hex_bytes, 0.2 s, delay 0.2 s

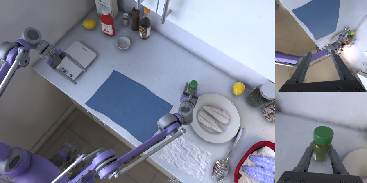R 328 1073 460, 32 47 82, 93 0 -36, 42. L -232 850 407, 71 57 -41, 65 -32 69, 60. Camera 1108, 3 93 37, 100 -3 0

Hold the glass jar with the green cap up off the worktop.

88064E6BF83B81A7BA9A67B187889289391193E400
